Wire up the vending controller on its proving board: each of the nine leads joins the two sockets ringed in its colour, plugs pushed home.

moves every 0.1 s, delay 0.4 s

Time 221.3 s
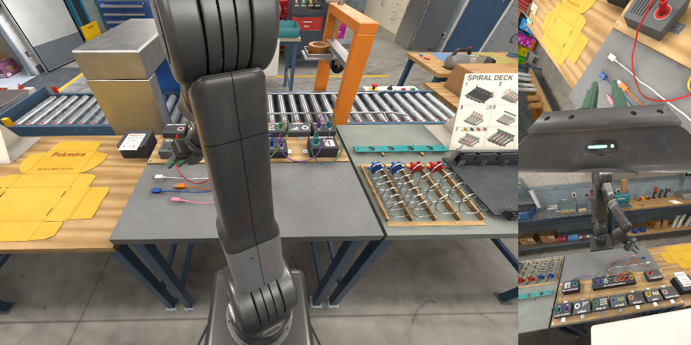C545 R429621379430571512555543571024e488510310 E500545

R500509489514487500500
R500510490514488501500
R500512490513488501500
R500513492511489500500
R500513494508492500500
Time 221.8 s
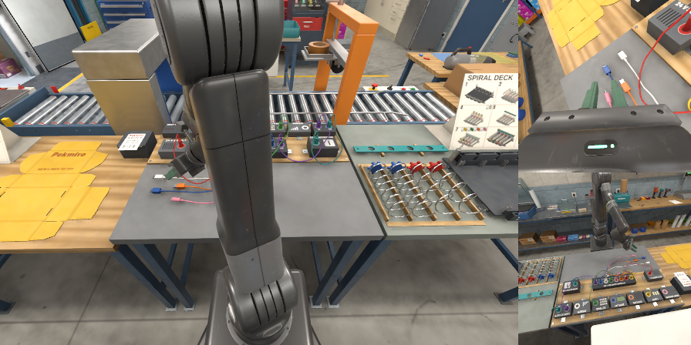C545 R429625372427567513535521591024e488510310 E500545

R501514495505495500500
R501515496503497500500
R500514497
R500512498
R501508499
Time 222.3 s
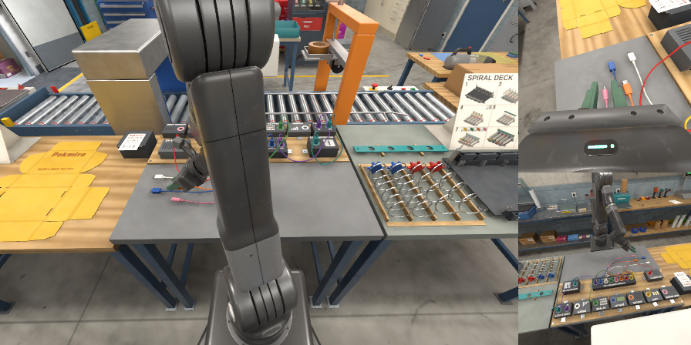C545 R429632368424564512517502598024e486512317 E500545

hold
hold
hold
hold
hold
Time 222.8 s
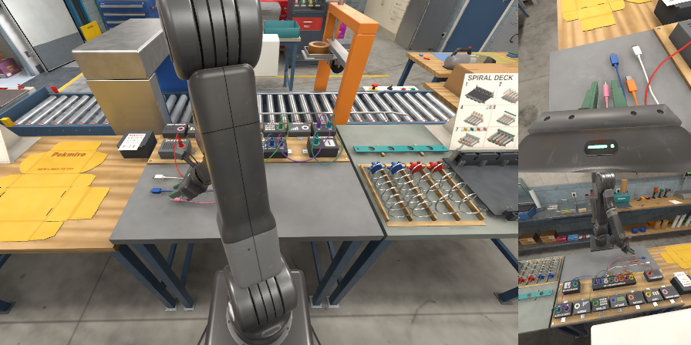C545 R429639367424564512516500599024e484514323 E500545

R500500500
hold
R500500500
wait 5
R500505499
R500511499
R500516500
R501517500
R501514500
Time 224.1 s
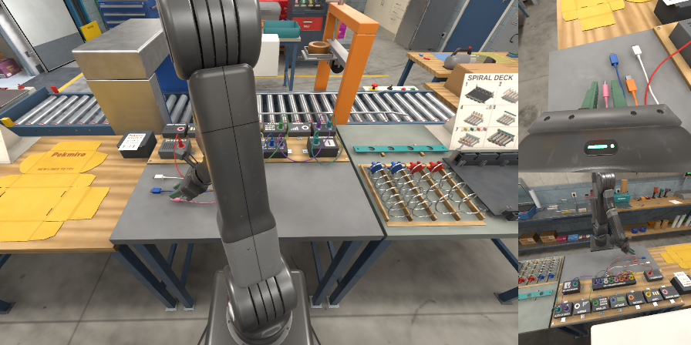C545 R429639367424564512516500599024e484515324 E500545

R500508499
R500503499
hold
hold
R501500499500500500476
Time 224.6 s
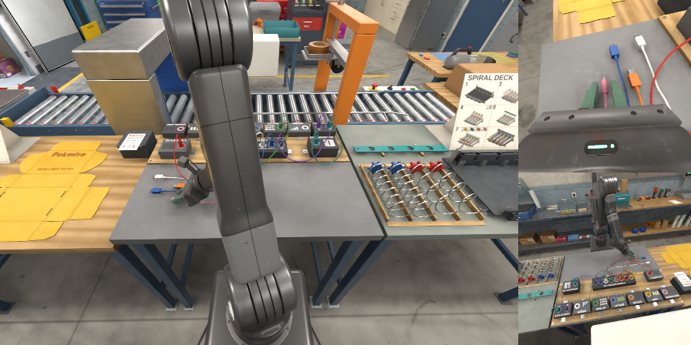C545 R429647367424564512516500599024e481519333 E500545

hold
hold
R500499500
hold
hold
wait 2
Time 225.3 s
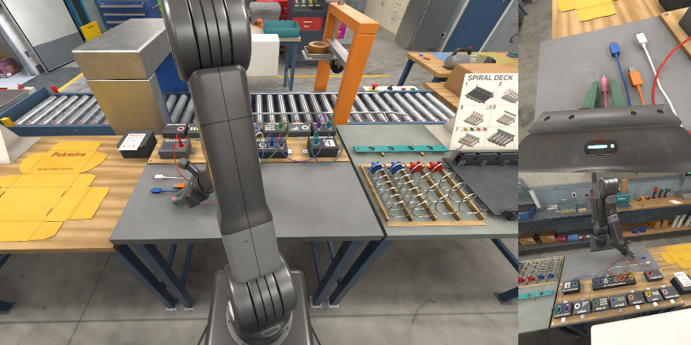C545 R429648367424564512516500599013e481519333 E500545

R500493500
R499486501501499500500
R497476503502498497500
R494468506502497493500
R492465508503495489500
R491465510504494486500
R489467514504494485500
